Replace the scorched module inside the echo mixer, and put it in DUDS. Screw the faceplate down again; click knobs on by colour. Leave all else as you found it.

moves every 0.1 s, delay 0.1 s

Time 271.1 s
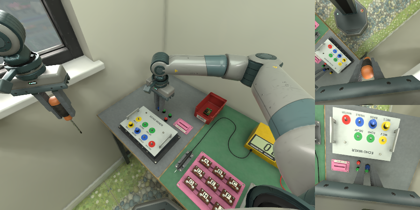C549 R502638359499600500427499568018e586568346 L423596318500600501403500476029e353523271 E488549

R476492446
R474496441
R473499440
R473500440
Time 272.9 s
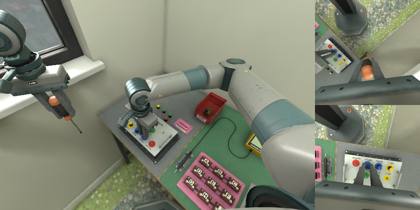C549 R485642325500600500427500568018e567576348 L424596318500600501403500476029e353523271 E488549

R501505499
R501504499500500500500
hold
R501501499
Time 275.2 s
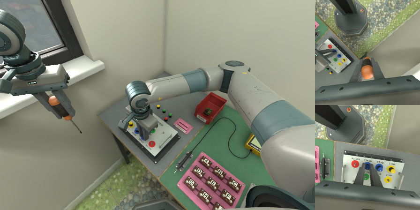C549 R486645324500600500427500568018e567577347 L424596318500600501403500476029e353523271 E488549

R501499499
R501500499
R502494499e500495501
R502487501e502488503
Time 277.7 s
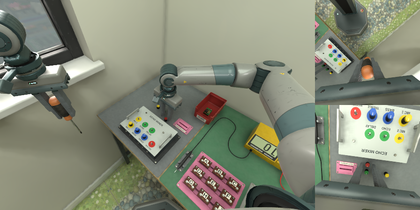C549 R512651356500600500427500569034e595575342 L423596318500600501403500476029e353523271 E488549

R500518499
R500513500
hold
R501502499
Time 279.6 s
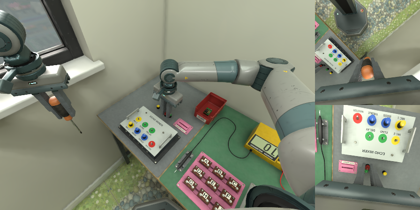C549 R511641354500600500427499568018e595570343 L423596318500600501403500476029e353523271 E488549

R481483455
R477492446
R475497441
R474499439
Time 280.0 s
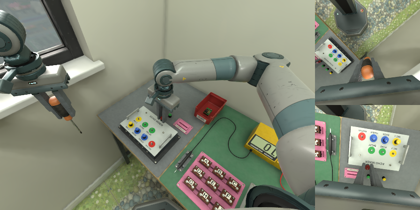C549 R504636338500600501427499568018e588569345 L423596318500600500403500476029e353523271 E488549

R474500439
R478502446
R481504456
R488509470
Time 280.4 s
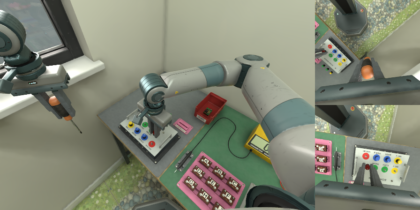C549 R496637321500600501427500568018e576572348 L424596318500600501403500476029e353523271 E488549

R494513482
R498511492
R500506497
hold
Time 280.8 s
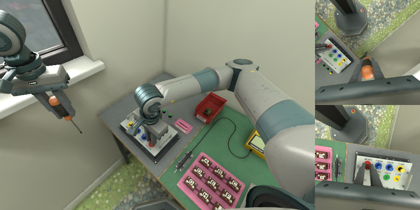C549 R494641316500600500427500568018e573576347 L424596318500600501403500476029e353523271 E488549

hold
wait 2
R501501499
R501503499
R500505499
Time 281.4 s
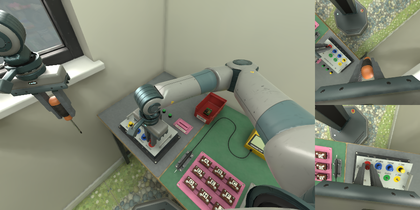C549 R494641316500600500427500568018e573576347 L424596318500600501403500476029e353523271 E488549

R500505499
R500505499
R501505499
hold
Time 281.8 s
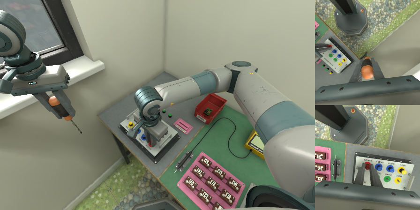C549 R494643316500600500427500568018e573578347 L424596318500600501403500476029e353523271 E488549

hold
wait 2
R501503499
R501507499
R501510499
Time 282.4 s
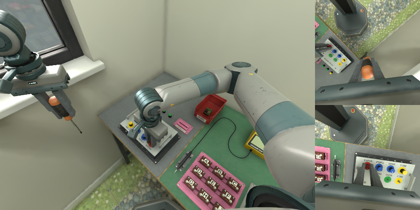C549 R494644316500600500427500568018e573578347 L424596318500600501403500476029e353523271 E488549

R501513499
hold
hold
R501509499
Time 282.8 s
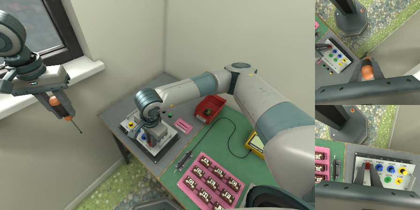C549 R494645317500600501427499568018e573579347 L423596319500600501403500476029e353523272 E488549

R501505499
R501501499
R501498499
R501497499
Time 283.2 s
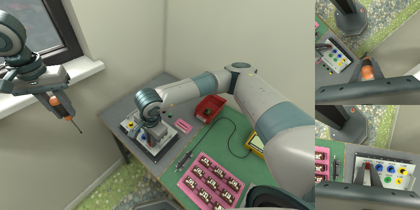C549 R494644317500600500427500568018e573578347 L423596319500600500403500476029e353523272 E488549

hold
hold
hold
R501499499500500500516
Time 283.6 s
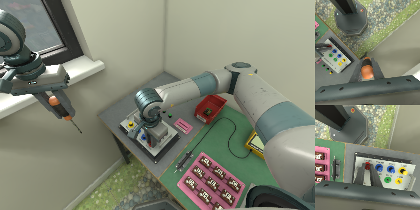C549 R494644316500600500427500568018e573578347 L424596318500600501403500476029e353523271 E488549

R501500499
hold
R501500499
R501494499
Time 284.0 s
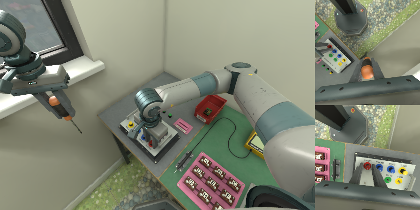C549 R494644316500600500427500568034e573578347 L424596318500600501403500476029e353523271 E488549

R501486501
R502481508
R503480519e508481503
R505485535e517481502
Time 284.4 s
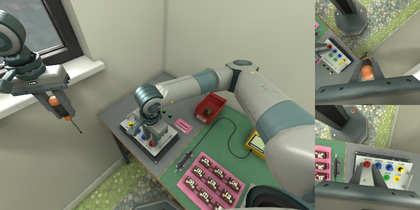C549 R494640319500600500427500568034e574575348 L424596318500600501403500476029e353523271 E488549

R507491549
R509496559
R509499564
R510499566
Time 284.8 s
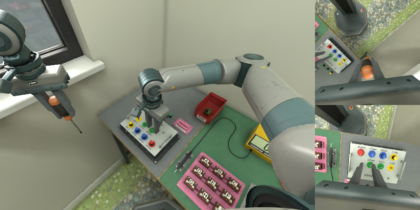C549 R496638336500600499427500568034e580570347 L423596318500600501403500476029e353523271 E488549

R510499567
R510499567
R509500566
R509502564501501500500
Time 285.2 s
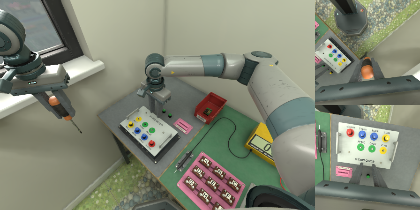C549 R499638358500600499427501568034e583568347 L423596318500600501403500476029e353523271 E488549

R509506561
R507516549
R505526536
R503530520
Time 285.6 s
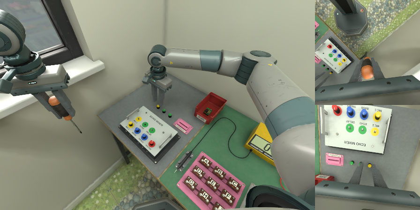C549 R501642375500600499427501569034e581569347 L424596318500600501403500476029e353523271 E488549

R502527509
R501517503
hold
hold
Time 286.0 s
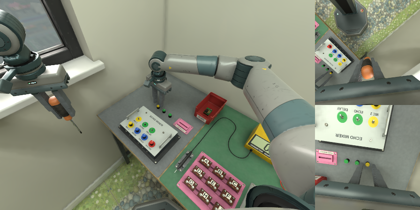C549 R502649378500600500427500569034e580572347 L424596318500600501403500476029e353523271 E488549

hold
hold
R501506499
R501512500
R500518500
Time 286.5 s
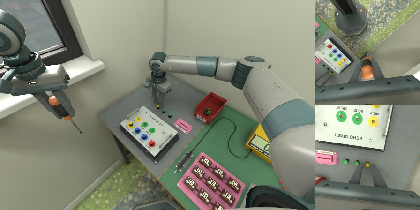C549 R502650378500600500427500569034e580574347 L424596318500600501403500476029e353523271 E488549

R500518500
R500513499
hold
hold
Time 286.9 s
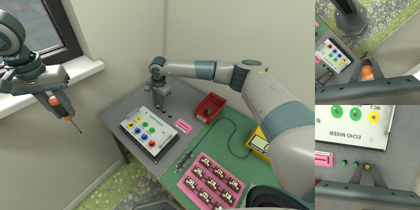C549 R502656378500600500427500569034e580576346 L424596318500600501403500476029e353523271 E488549

hold
R501499499500499501466
hold
hold
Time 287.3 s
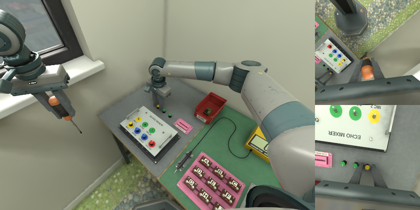C549 R502656378500600500427500568019e580576346 L424596318500600501403500476029e353523271 E488549

R500499499500500500500
hold
hold
R501497500
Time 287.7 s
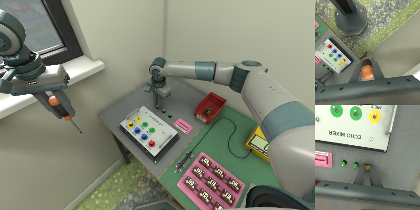C549 R501656378500600500427500568018e580576346 L424596318500600501403500476029e353523271 E488549

R501491500
R501482499
R500466498
R499454496
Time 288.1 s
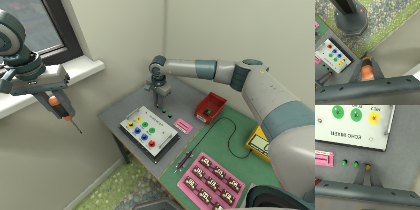C549 R501651378500600500427500568018e580574346 L424596318500600500403500476029e353523271 E488549

R493452490
R484459480
R472473468
R463485457
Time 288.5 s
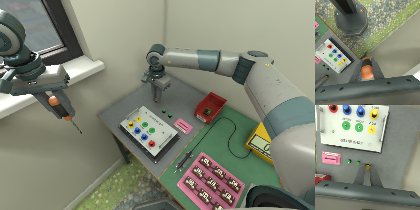C549 R497638373500600500427500568018e579567348 L423596318500600501403500476029e353523271 E488549

R457494450
R456498448e464503504
R459501452e464504503
R465504459e467504502
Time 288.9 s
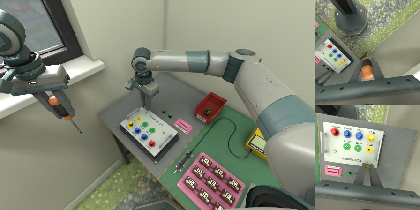C549 R483637357500600500427500568018e568568349 L424596318500600501403500476029e353523271 E488549

R476509472e477508500
R487513483
R495511492
hold
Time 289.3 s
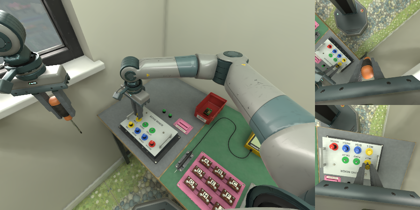C549 R477640350500600500427500568018e562570349 L424596318500600501403500476029e353523271 E488549

hold
R501500499
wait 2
R502500500
R502501500
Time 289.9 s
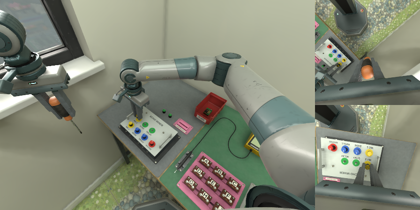C549 R477641350500600500427500568018e562571349 L424596318500600501403500476029e353523271 E488549

R502503500
R501505499
R501505499
R501505499
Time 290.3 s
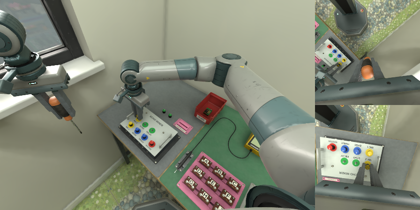C549 R477643350500600500427500568018e562572349 L424596318500600501403500476029e353523271 E488549

R501504499
hold
hold
hold
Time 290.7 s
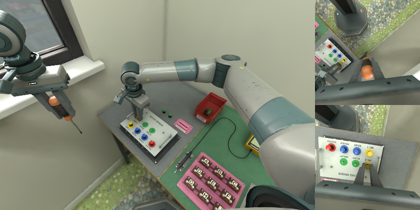C549 R477644350500600500427500568018e562573349 L424596318500600501403500476029e353523271 E488549

hold
R501503500
R501506500
R501509499
R501511499
hold
